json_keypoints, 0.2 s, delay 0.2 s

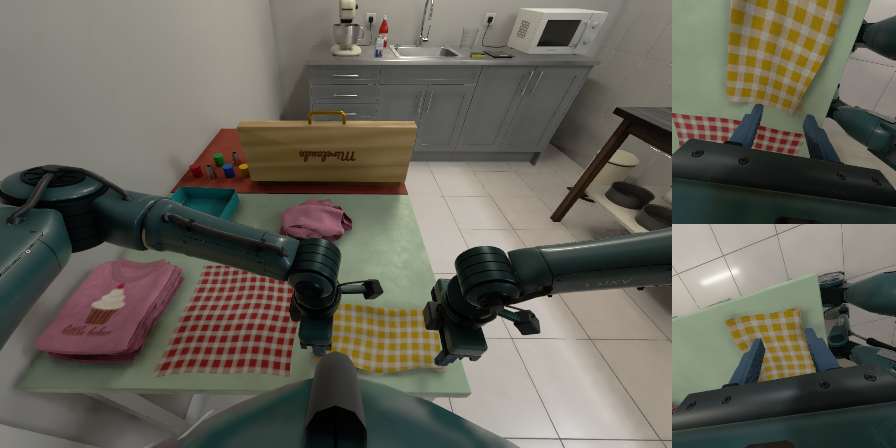R 312 -187 866, 3 0 -100, -100 7 -3, 55. L 328 26 866, 4 0 -100, -100 7 -4, 55. Base. Head 0 43. Camera 112 0 1345, 73 0 -68, 0 -100 0
{"right": {"points": [308.0, -187.0, 986.3, 349.2, -189.2, 867.6, 274.9, -183.8, 865.1]}, "left": {"points": [322.9, 26.2, 985.8, 290.3, 28.3, 864.5, 364.7, 23.2, 867.4]}, "base": [0.0, 0.0, 0.000], "head": [-0.001, 0.752]}

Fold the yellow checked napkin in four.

{"right": {"points": [315.2, -186.8, 1004.0, 352.3, -188.9, 884.0, 277.9, -183.6, 884.1]}, "left": {"points": [330.4, 26.2, 1003.5, 293.6, 28.1, 883.4, 368.0, 23.0, 883.7]}}
